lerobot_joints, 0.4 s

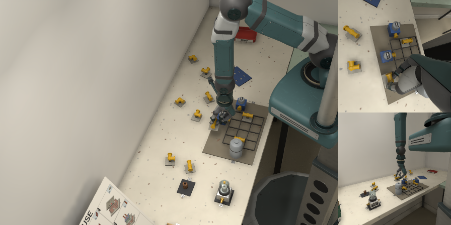R joints -34 54 127 -1 157, 360 205 882, 32 51 -80, -42 -68 -60, 5, tips 15 33 125, 16 61 125, 7 44 64. Torso joints 819. Base. Camera -383 1043 2315, 50 -40 -77, -71 -70 -9
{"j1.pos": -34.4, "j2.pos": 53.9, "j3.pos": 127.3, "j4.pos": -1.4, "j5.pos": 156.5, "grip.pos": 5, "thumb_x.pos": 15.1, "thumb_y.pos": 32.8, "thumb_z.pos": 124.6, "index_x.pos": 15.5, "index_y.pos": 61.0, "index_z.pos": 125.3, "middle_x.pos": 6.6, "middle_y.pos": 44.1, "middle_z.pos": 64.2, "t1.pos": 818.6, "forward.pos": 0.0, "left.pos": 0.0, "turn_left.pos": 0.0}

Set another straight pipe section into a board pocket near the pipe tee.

{"j1.pos": -32.1, "j2.pos": 54.3, "j3.pos": 138.1, "j4.pos": -12.3, "j5.pos": 156.2, "grip.pos": 0, "thumb_x.pos": 15.9, "thumb_y.pos": 39.2, "thumb_z.pos": 123.0, "index_x.pos": 16.3, "index_y.pos": 55.0, "index_z.pos": 123.7, "middle_x.pos": 6.5, "middle_y.pos": 44.1, "middle_z.pos": 64.0, "t1.pos": 818.6, "forward.pos": 0.0, "left.pos": 0.0, "turn_left.pos": 0.0}
